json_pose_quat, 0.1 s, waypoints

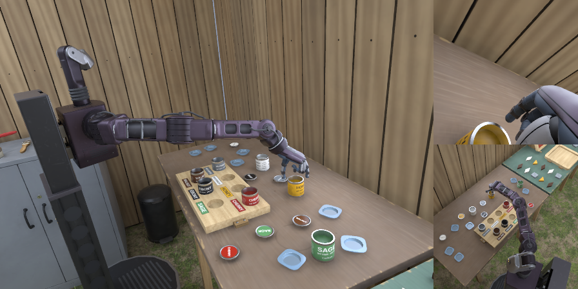R 532 -613 894, 0 0 -100, 69 -72 0, 45, tips 12 0 105, 12 78 106, 5 37 62, -8 34 55, -18 33 50. Base. Camera -158 -1182 1374, 52 77 -36, 79 -59 -12
{"arm": {"position": [0.532, -0.613, 0.894], "rotation": [0.000, -0.928, -0.373, -0.001], "gripper": 0.045, "thumb": [0.012, 0.000, 0.105], "index": [0.012, 0.078, 0.106], "middle": [0.005, 0.037, 0.062], "ring": [-0.008, 0.034, 0.055], "little": [-0.018, 0.033, 0.050]}, "base": [0.000, 0.000, 0.000]}

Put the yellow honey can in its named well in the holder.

{"arm": {"position": [0.532, -0.613, 0.874], "rotation": [0.001, -0.929, -0.371, -0.003], "gripper": 0.041, "thumb": [0.012, 0.003, 0.105], "index": [0.012, 0.075, 0.106], "little": [-0.017, 0.033, 0.050]}, "base": [0.000, 0.001, 0.001]}
